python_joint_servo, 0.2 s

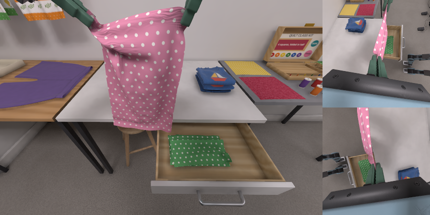R joints 156 20 -79 74 110 -96 -31, 550 -53 1167, 25 30 -92, 96 0 27, 2. L joints 132 36 -45 83 107 -98 -38, 553 157 1166, 19 -67 -72, -96 1 -26, 2. Torso joints 292. Base. Head 0 42. Camera 232 1 1199, 74 0 -67, 0 -100 0
right.servo_j([2.726, 0.353, -1.371, 1.289, 1.923, -1.667, -0.538])
right.gripper.move(0.002)
left.servo_j([2.297, 0.623, -0.791, 1.443, 1.871, -1.705, -0.662])
left.gripper.move(0.002)
torso.move(0.292)
base.move(0.000, 0.000, 0.000)
head.move(0.000, 0.733)

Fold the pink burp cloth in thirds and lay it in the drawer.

right.servo_j([2.725, 0.359, -1.370, 1.292, 1.924, -1.667, -0.540])
right.gripper.move(0.000)
left.servo_j([2.300, 0.619, -0.794, 1.442, 1.868, -1.706, -0.659])
left.gripper.move(0.000)
base.move(0.000, -0.021, 0.000)
